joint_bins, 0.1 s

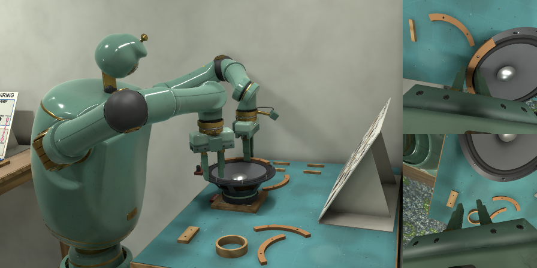R joints 132 22 -103 106 -97 98 102, 467 -56 154, -1 0 -100, 79 61 -1, 30. L joints 134 49 -114 116 135 -97 91, 478 221 116, 0 0 -100, 0 -100 0, 22. Torso joints 190. Base. Camera 939 -1210 616, -38 88 -27, 92 38 -7

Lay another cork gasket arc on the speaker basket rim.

123 124 124 117 126 123 95 70 130 126 129 122 133 124 125 69 128 128 128 128
